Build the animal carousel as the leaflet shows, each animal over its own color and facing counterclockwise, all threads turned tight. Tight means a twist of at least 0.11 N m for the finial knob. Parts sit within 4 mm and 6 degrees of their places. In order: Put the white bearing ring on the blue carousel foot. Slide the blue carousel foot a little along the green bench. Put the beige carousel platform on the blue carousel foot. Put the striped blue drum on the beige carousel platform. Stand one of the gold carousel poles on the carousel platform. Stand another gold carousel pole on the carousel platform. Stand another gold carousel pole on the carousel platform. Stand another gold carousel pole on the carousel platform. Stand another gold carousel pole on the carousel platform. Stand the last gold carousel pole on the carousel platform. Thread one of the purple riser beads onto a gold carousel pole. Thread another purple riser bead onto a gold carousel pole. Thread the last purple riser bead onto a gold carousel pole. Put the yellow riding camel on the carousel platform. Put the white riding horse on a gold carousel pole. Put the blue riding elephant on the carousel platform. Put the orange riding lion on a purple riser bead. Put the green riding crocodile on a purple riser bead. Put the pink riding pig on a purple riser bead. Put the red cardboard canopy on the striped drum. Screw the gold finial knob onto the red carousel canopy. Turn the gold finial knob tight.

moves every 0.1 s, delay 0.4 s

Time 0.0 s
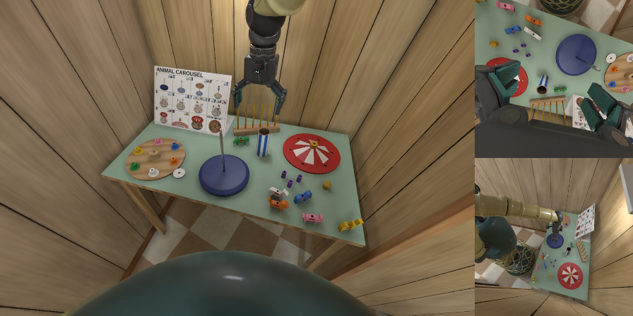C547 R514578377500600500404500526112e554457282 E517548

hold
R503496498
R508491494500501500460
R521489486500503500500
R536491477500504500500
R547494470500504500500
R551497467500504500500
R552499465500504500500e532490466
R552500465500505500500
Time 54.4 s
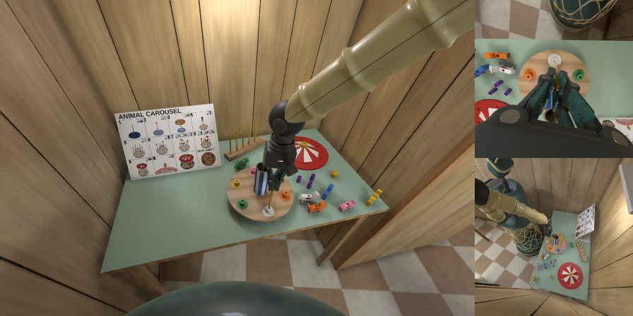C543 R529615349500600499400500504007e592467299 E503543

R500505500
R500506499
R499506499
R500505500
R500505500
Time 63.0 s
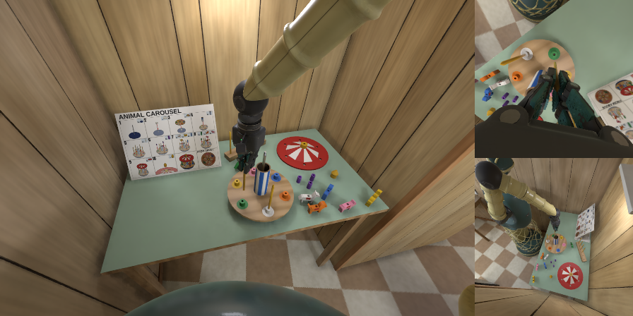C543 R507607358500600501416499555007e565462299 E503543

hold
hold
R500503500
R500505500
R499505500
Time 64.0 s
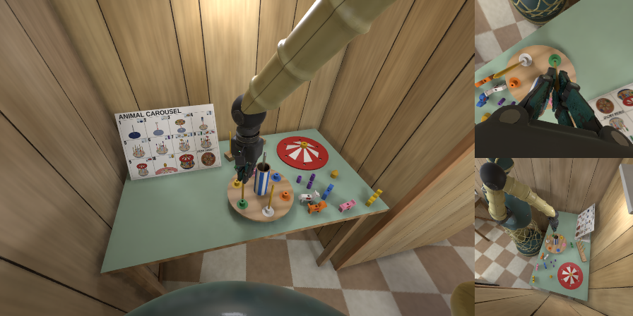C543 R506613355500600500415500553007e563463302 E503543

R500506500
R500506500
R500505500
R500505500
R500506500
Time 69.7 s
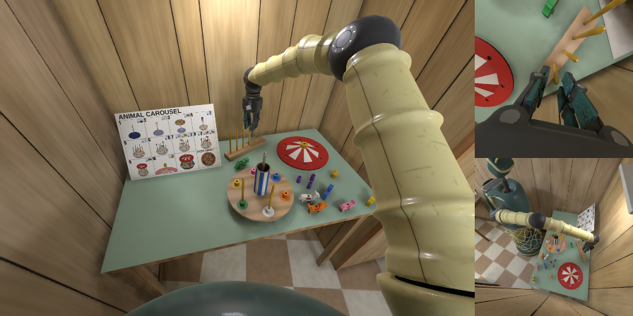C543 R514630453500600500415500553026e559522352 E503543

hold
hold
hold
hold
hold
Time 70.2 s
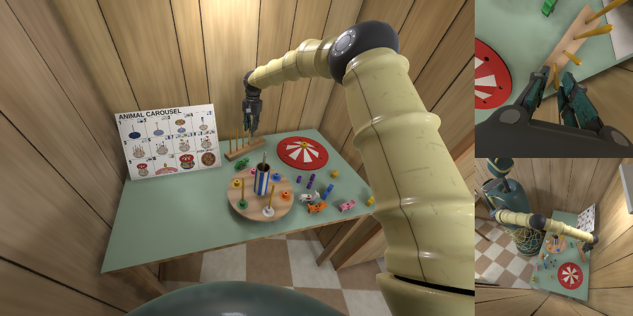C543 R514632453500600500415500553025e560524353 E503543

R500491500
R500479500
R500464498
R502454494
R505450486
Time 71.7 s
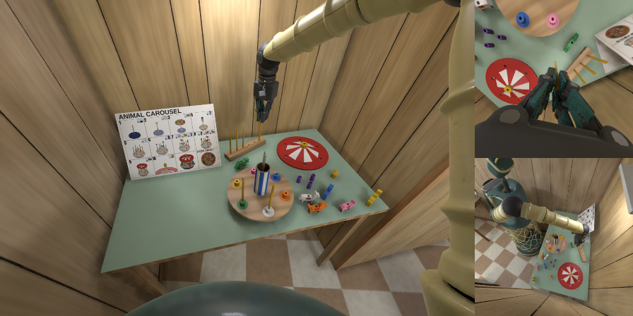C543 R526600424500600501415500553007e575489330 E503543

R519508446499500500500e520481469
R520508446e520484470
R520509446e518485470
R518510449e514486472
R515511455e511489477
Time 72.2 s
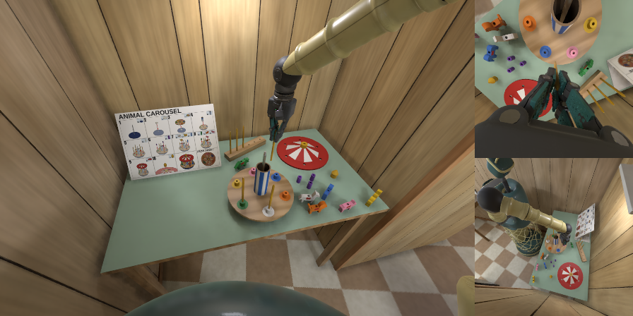C543 R537604395500600501415500553007e587476313 E503543

R511511468
R507510480
R503507491
hold
R500500500
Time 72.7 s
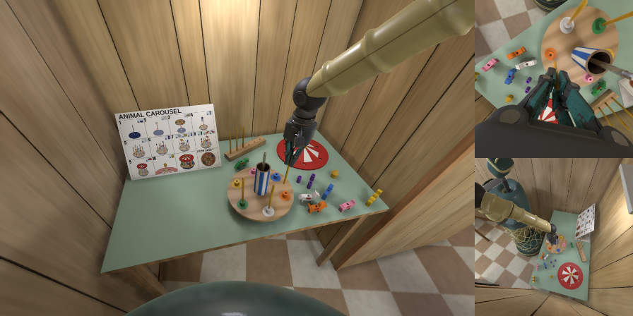C543 R547609369500600501415500553007e596468298 E503543

hold
hold
R500502500
R500504501
R500505501
R500505501
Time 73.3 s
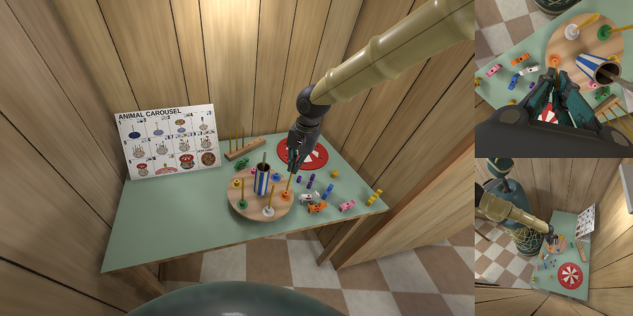C543 R548611365500600500415500553007e596467296 E503543

R500506501
R500506500
R500506500
R500505500
R500505500
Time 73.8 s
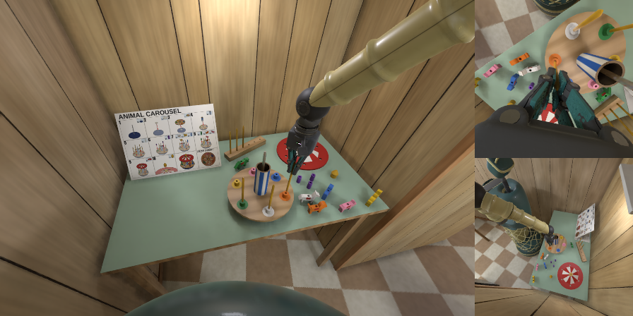C543 R548613366500600500415500553007e596468298 E503543

R500505500
R500506500
R500506500
R500505499
R499505499
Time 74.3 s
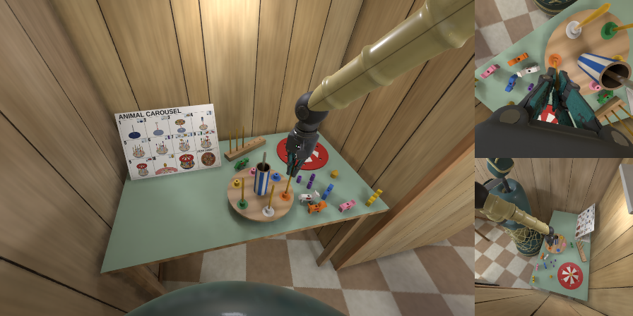C543 R548617366500600500415500553007e594469300 E503543

R499506500
R500506500500500500500
R500505500500500501519
Re504502502
hold
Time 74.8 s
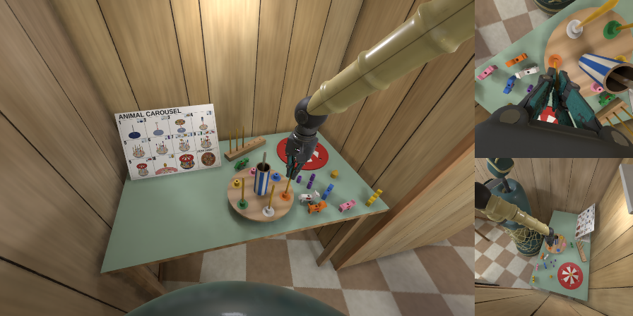C543 R548620366500600500415500553007e593470302 E503543

R499500500
hold
hold
hold
hold
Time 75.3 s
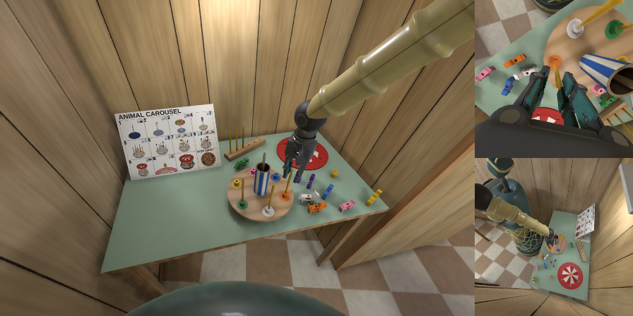C543 R548622366499600500415499553026e594471304 E503543

R500489500
R500477500e508493483
R499461501e512489475
R497452504e513488472
R491455518e505493486
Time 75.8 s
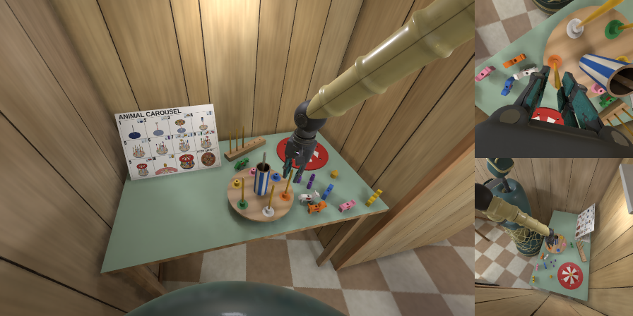C543 R548622366499600500415499553026e593471304 E503543

R484467533e495501505
R477483547e485509525
R474496553e478516538
R472505556500500499500e474521544
R472510556
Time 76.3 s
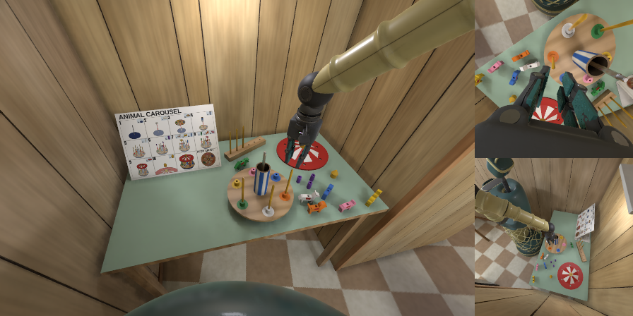C543 R547602369499600501415499553026e598466294 E503543

R473514556
R472515556e473529543
R473515556e474533542
R473515555e473534539
R473516555e471537538
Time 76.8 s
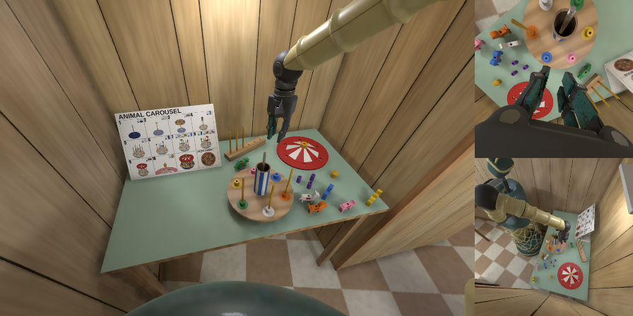C543 R533599396500600499415501553026e587474312 E503543

R473517554e470540536
R474519552e470542534
R477519548e471542530
R483518535e478533522
R489515521e486523514
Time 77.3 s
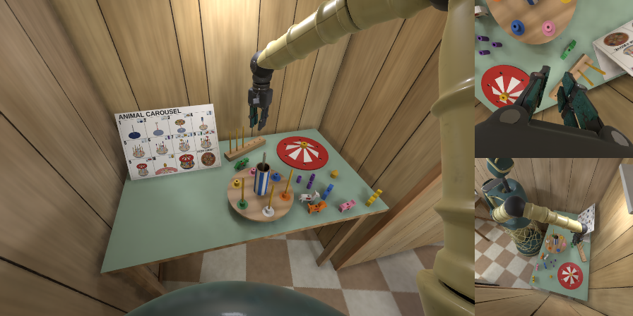C543 R518607425500600499415501553026e571492334 E503543

R495508510
hold
hold
hold
R499509500
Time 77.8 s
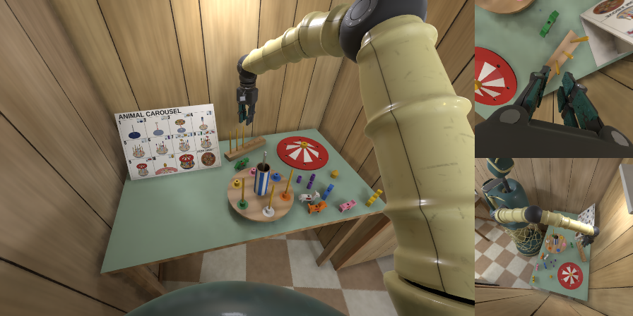C543 R507616446500600499415501553026e558512347 E503543

R499519500
R499528500
R500530500
R500525500
R499517499
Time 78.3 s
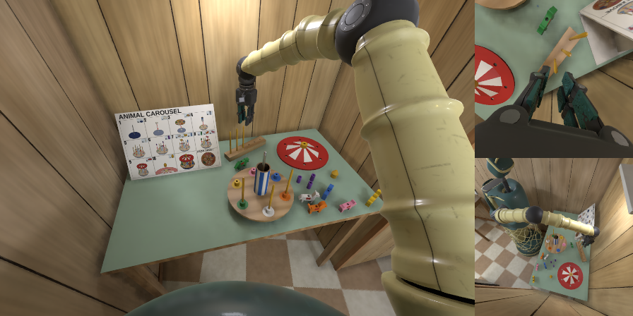C543 R507618447500600500415500553026e557513348 E503543

R499509499
hold
R500499500
R500499500500500500474
hold
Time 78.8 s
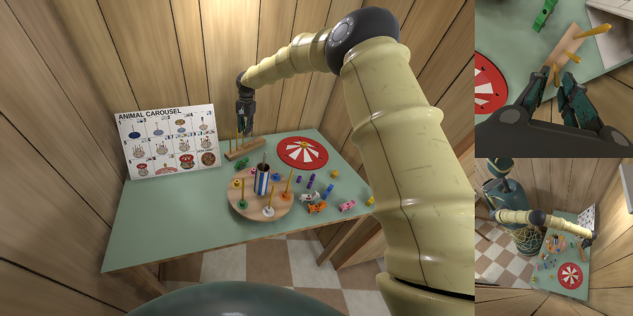C543 R507631447500600500415500553026e556519351 E503543

hold
hold
hold
hold
R500490500e503496498
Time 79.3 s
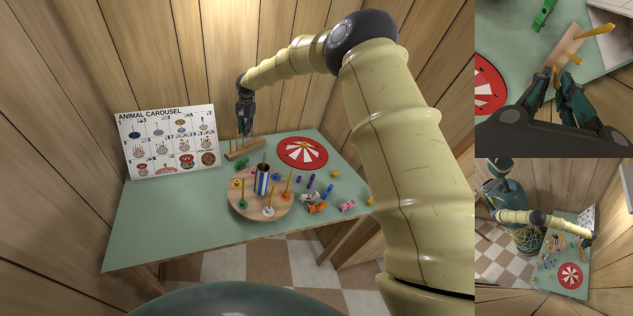C543 R506632447500600500415500553010e556519351 E503543

R500479499e504491496
R500465498e504483492
R499456495e504477488
R498451486e506468482
R497454474e507462477
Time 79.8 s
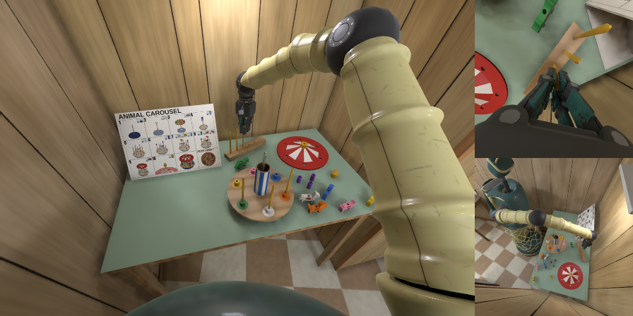C543 R507629447500600500415500553007e556519351 E503543

R496463462e509459473
R494475453e510459471
R493487446e509462471
R493496444e508467472
R493504444e505472474
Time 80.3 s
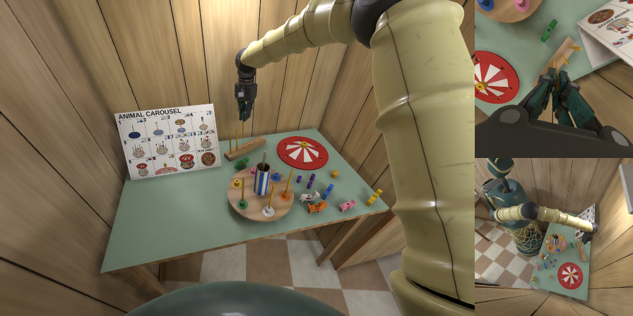C543 R506606439500600501415499553007e559504343 E503543

R494508444e503475476
R494510444e502477477
R493510444e500479477
R494511448e497482480
R495513454e496486484
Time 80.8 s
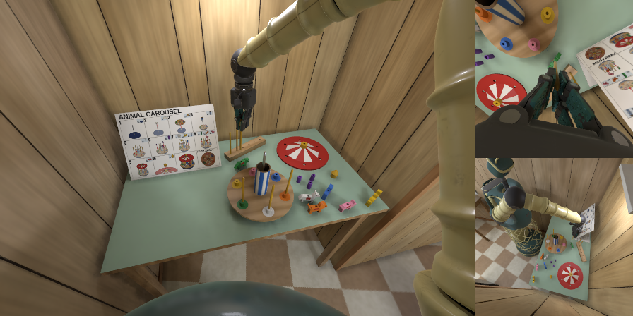C543 R503603410500600501415500553007e564484327 E503543

R496513466
R497512479
R499507491
hold
hold
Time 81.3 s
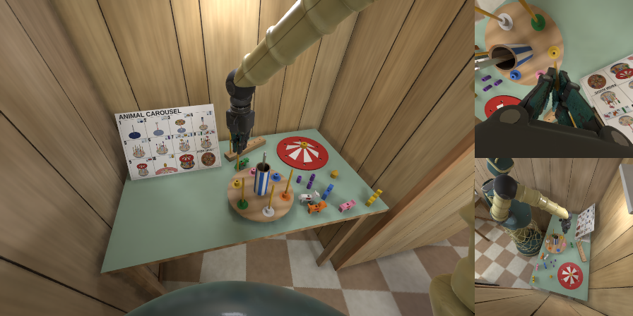C543 R501609383500600501415500553007e563473316 E503543

hold
hold
R499503500
R499505500
R499506500
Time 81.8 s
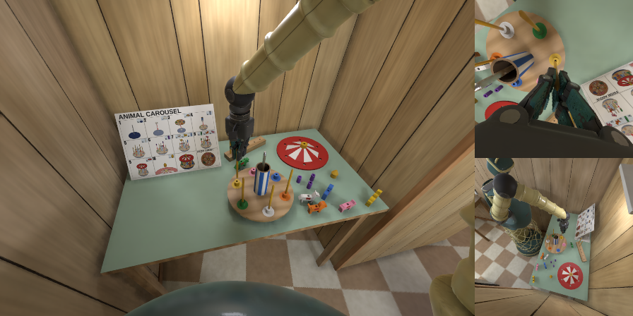C543 R500611380500600500415500553007e561472314 E503543

R500505500
R500505500
R500506500
R500506500
R499505500
R499505500
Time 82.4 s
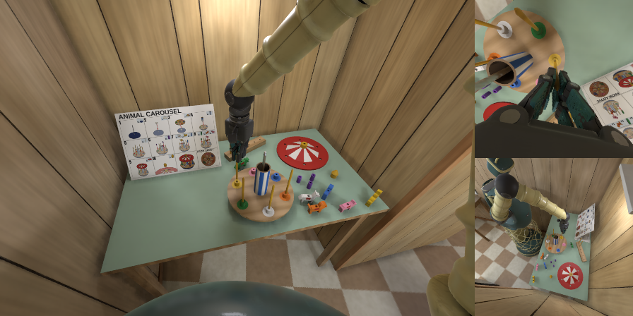C543 R500614380500600500415500553007e560473315 E503543

R500505500
R500506500
R500506500
R500506499
R500505499
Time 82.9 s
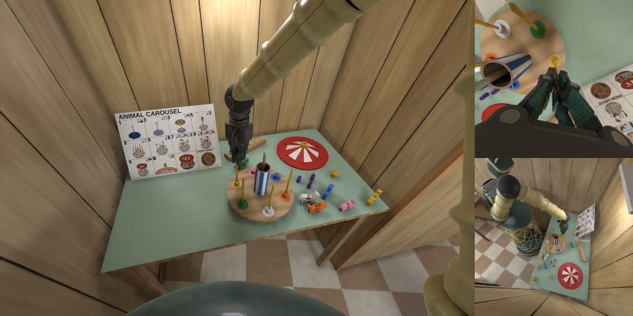C543 R500617380500600500415500553007e559474317 E503543

R500505500
R500506500
R500506500500500500519e502504505
Re503503503
hold
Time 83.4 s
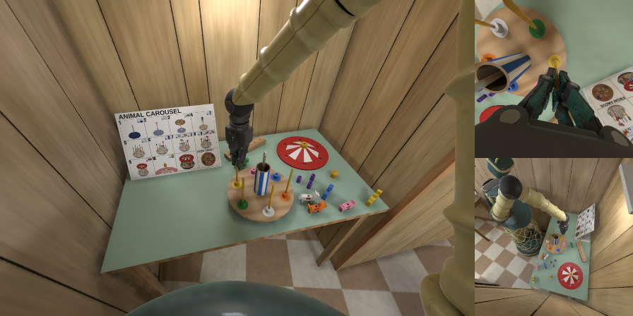C543 R500620379500600500415500553007e558475318 E503543

hold
R499500500
hold
hold
hold
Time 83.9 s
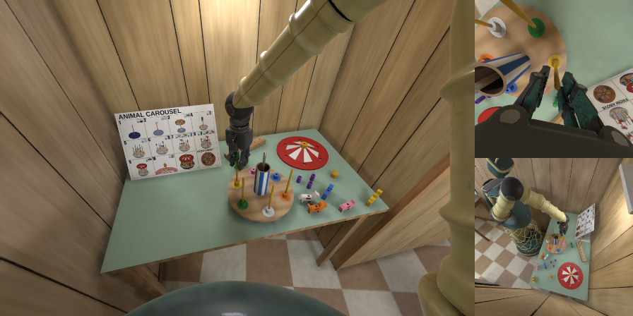C543 R500622380500600500415500553026e558477320 E503543

hold
hold
hold
R500490500
R500478500
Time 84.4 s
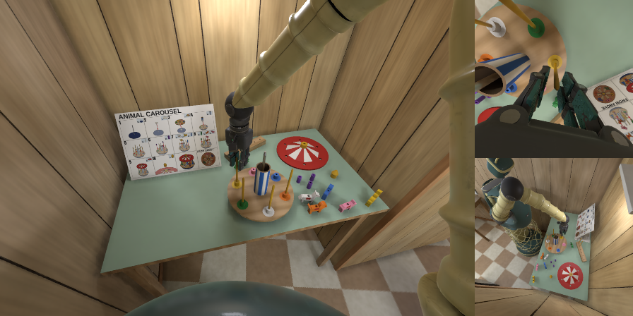C543 R500622380500600500415500553026e558477320 E503543

R500466500
R500462503
R500468516e512496495
R500479532e509507509
R500492548e502519522
